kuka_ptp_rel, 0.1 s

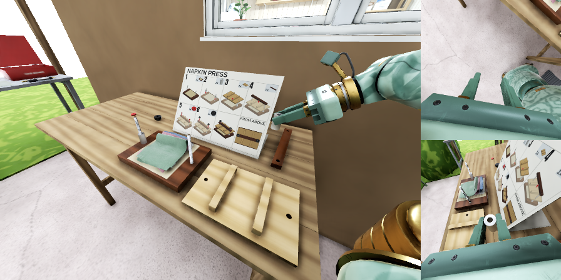R joints 106 122 -62 132 141 -63 -1, 417 -403 192, 72 39 -57, 48 -88 0, 23. L joints 149 48 -92 119 160 -121 75, 449 190 210, 17 0 -99, -63 -77 -11, 45. Torso joints 142. Base. Head -34 36. Camera 236 -50 367, 67 -46 -58, -57 -82 0

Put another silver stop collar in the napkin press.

R: PTP_REL {A1 -1.24, A2 -2.23, A3 1.61, A4 1.09, A5 -1.56, A6 1.14, A7 2.22}
R: GRIP(0.4)
